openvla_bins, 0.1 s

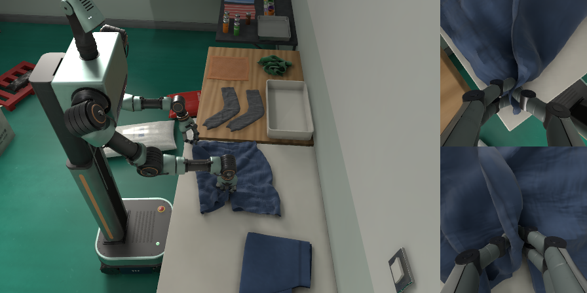R 31 204 1576, -1 54 84, 100 5 -3, 0, tips 0 -8 145, 12 4 146, -12 5 147. L -142 -23 1776, 27 79 55, -69 56 -46, 0, tips 0 6 145, 12 -5 148, -12 -7 144. Base. Camera 1336, 1 -67 -74

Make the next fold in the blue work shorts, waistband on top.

127 124 122 128 128 128 0 128 128 128 128 128 128 128 128 128 128 128 128 128 128 128 0 128 128 128 128 128 128 128 128 128 128 128 128
